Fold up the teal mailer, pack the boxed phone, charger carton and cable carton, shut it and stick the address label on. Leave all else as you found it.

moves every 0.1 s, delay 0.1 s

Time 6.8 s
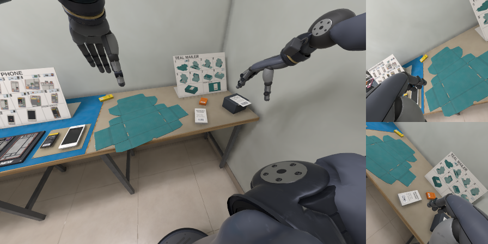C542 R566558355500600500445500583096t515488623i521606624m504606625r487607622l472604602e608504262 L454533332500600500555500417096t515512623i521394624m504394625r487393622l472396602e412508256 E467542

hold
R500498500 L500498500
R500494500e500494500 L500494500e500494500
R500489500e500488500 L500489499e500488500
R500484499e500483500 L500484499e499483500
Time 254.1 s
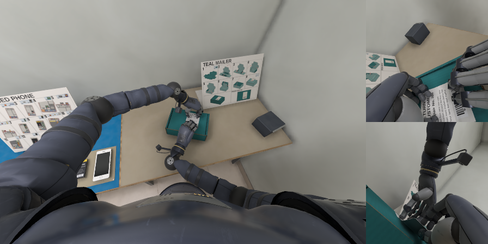C557 R510647336548547574510413549007t515536624i521558625m504558625r487555621l473557609e553632248 L515650354500600500400500494036t515479624i521428626m504428625r488427622l473425609e428582311 E501557

Rt499494500i500502501l500505500 Lm500498501
hold
hold
Rt499500500
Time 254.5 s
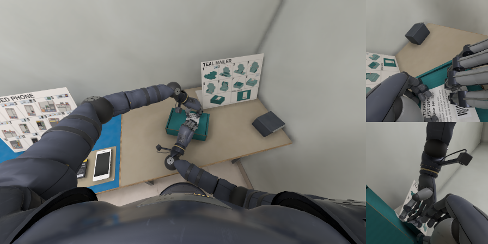C557 R510647336548547574510413549020t515528624i521563625m504563625r487563622l473565609e553632248 L515650354500600500400500494036t515479624i521428626m504428625r488427622l473425609e428582311 E501557

hold
Rt499501500
Rt499502500 Li499499499
R500499496 Lm500497501
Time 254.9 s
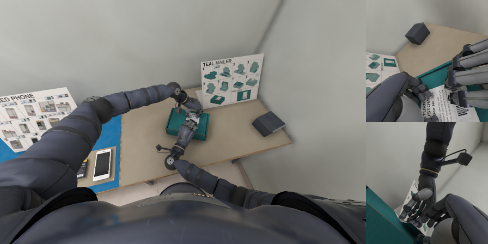C557 R510647336548547574510413549020t515527625i521563626m504563626r487563622l473565609e553632248 L515650354500600500400500494036t515479624i521428626m504428625r488427622l473425609e428582311 E501557

R498499488t499502499
R496498480t497503499
R495497477 Li501501501
R497496477499497501500t498494500i500508500m500508500r500508500l500508500e509501488 L498505500
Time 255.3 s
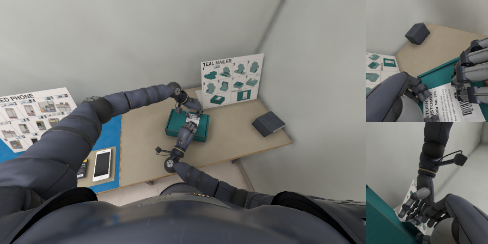C557 R509647332548547574510413549019t516529624i521563626m504563626r487563622l473565609e554632245 L515650354500600500400500494036t517479625i520427625m504428625r488427622l473425609e428582311 E501557

R504496482498494502500t501484500i500517500m500516500r500512500l500515501 Lm499497502
R512496484497491503500t501484500m500516500r500516500l500514500 L499502498
R518493484497487505500l500509500 L498496493t499500500
R520491484497485506500l500504500 L497494486t500501500
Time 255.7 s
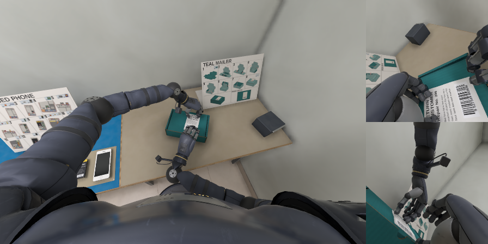C557 R511645323540550576508415552044t515517624i521577626m503576626r487575622l473578610e562633238 L515650354500600500400500494035t515478624i521427626m504427625r488427622l473425609e428582311 E501557

R520491484497484505500 L495497479m501500500
R519491484497484505500l500501500 L495505481m501502499
R520491484497485506500e553479495 L498512491
R520492485497485506500e553475498 L500512499
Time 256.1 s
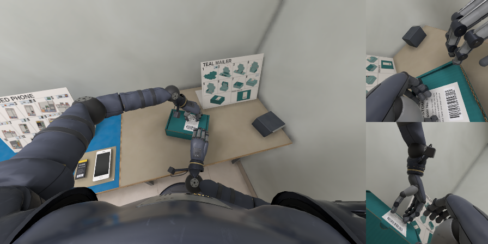C557 R518641316517557581502418557052t515513624i521580626m503580626r487581622l472583610e585628233 L513649347500600500400500494037t515479624i521428626m504426626r488427622l473425609e422582310 E501557

R521492486496484505500 L499509500i500499500
R516494489497488504500
R507497496 L498507500
R501500501500499501500 L497503499i500497500
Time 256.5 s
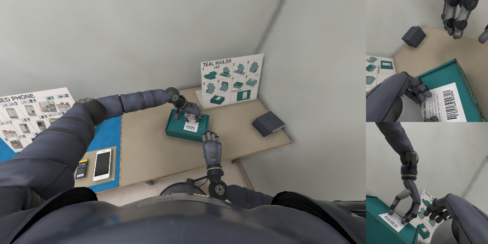C557 R525638310495561579495421561052t515513624i521580626m503580626r487581622l472583609e606616232 L513650347500600501400500494036t515480624i521429625m504429625r488427622l473425609e422583310 E501557

R499500502500500500500 L497495496t500499500m500498501
L496492488
L496494479e486493498
R500500499 L496503479i500501500e489498497
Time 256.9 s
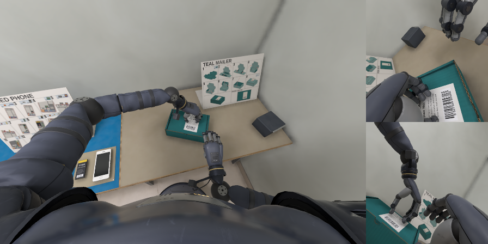C557 R526638309494562579495421561052t515513624i521580626m503580626r487581622l472583609e607615231 L512648343500600500400500494037t515479624i521427625m504427626r488427622l473425609e420581309 E501557

L498512489m500501500e497505497
L499514498e501506498
hold
Lm500499501
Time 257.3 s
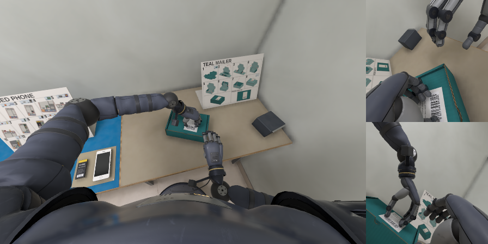C557 R526638309494561579495421561052t515513624i521580626m503580626r487581622l472583609e607615232 L512650339500600500400500494036t515480624i521428625m504429625r488427622l473425609e418581309 E501557

hold
L498498500m500498501
L497481500499499500500i499499501
L493464501500495500500t500508500i500491500m500489500r500491500l500492500
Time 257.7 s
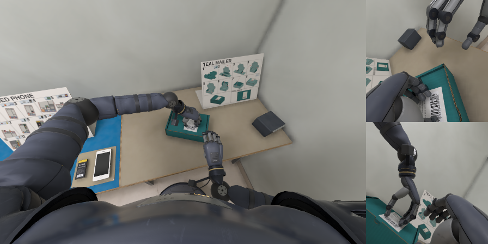C557 R526638309494561579495421561052t515513624i521580626m503580626r487581622l472583609e607615232 L511649338500600500400500494036t515479624i521428625m504427626r488427622l473425609e417581308 E501557

L484458501500490500500t500510500i500490500r500490500l500493500
L477460500500486500500l500493500
L472462501500484500500l500496500
L477472501500486500500e476480492
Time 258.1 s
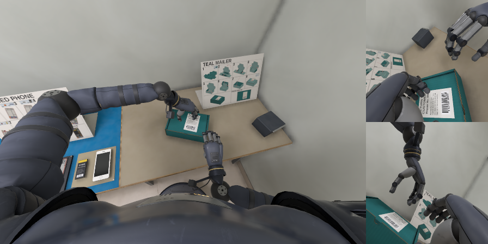C557 R526638309494561579495421561052t515513624i521580626m503580626r487581622l472583609e607615232 L503631339500600500403500477055t515488624i521418625m504417625r488417622l473417610e408572307 E501557

L489487501
hold
L501501500
hold
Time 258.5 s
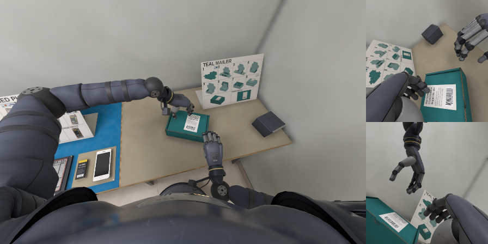C557 R526638309494561579495421561052t515513624i521580626m503580626r487581622l472583609e607615232 L499626339500600500405500468057t515489624i521418625m504417625r488417622l473415610e401568305 E501557

hold
hold
hold
hold
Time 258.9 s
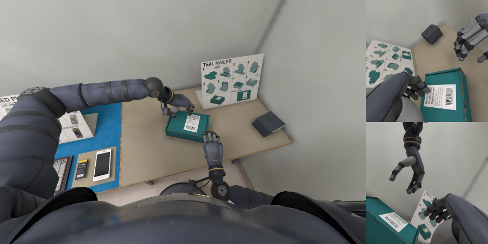C557 R526638309494561579495421561052t515513624i521580626m503580626r487581622l472583609e607616232 L499626339500600500405500468057t515489624i521418625m504417625r488417622l473415610e402568305 E501557

hold
hold
hold
hold
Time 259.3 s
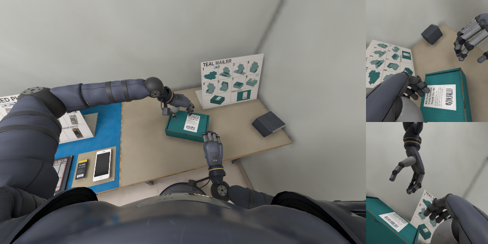C557 R526638309494561579495421561052t515513624i521580626m503580626r487581622l472583609e607616232 L499626339500600500405500468057t515489624i521418625m504417625r488417622l473415610e401568305 E501557

hold
hold
hold
hold
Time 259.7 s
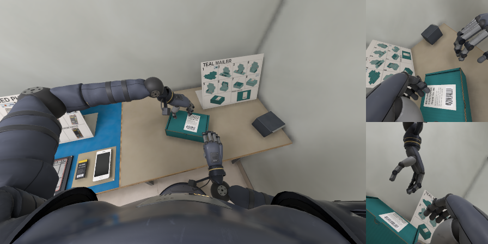C557 R526638309494561579495421561052t515513624i521580626m503580626r487581622l472583609e607616232 L499626339500600500405500468057t515489624i521418625m504417625r488417622l473415610e401568305 E501557

done
